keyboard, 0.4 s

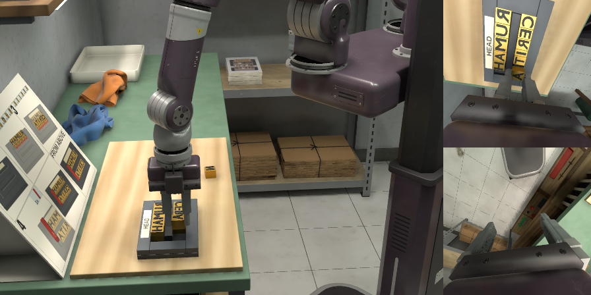R 232 475 1579, 0 100 0, -73 0 -69, 94. L -97 602 926, 0 100 0, 100 0 5, 25. Base. Camera 675, -1 44 90, 100 2 0

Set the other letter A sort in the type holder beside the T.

L> d1 f10 s1 x13
